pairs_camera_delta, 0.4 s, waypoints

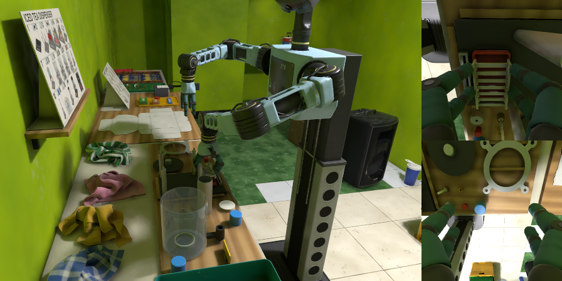R -107 -147 1486, -2 92 40, -22 -39 89, 96, tips 19 -56 132, 19 56 132, -19 56 132, -19 -56 132. L -11 123 1268, -2 92 40, -98 7 -21, 45, tips 18 30 131, 19 -31 131, -19 -30 131, -19 30 131. Base. Camera 1484, 2 -92 -40

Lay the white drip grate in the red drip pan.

R: position x=+0 y=+0 z=+0 thumb thumb_x=+0 thumb_y=+0 thumb_z=+0 index index_x=+0 index_y=+0 index_z=+0 middle middle_x=+0 middle_y=-1 middle_z=+0 ring ring_x=+0 ring_y=+0 ring_z=+0 | L: position x=+1 y=+5 z=+2 rotation rx=+0.2 ry=+0.6 rz=+0.0 grip=-15 thumb thumb_x=+0 thumb_y=-12 thumb_z=-2 index index_x=+0 index_y=+20 index_z=-5 middle middle_x=+0 middle_y=+19 middle_z=-5 ring ring_x=+0 ring_y=-19 ring_z=-5 | base forward=+0 left=+0 turn_left=+0.0
